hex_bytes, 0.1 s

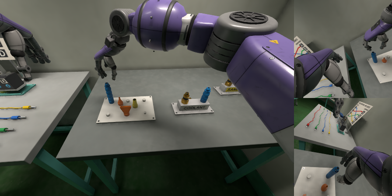R -168 233 429, 0 100 0, -91 0 42, 38, tips 15 20 124, 24 73 125, 6 73 125, -10 40 66. L -316 133 301, 0 100 0, 30 0 -95, 96, tips 15 12 123, 21 -106 124, 4 -106 125, -13 -107 122. Camera 395, 0 64 77, 100 0 0

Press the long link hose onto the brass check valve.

80F83181C8007FC7F19CD800800800800800800800800800800800800800800800800800800000800800800800800800800800800800800800
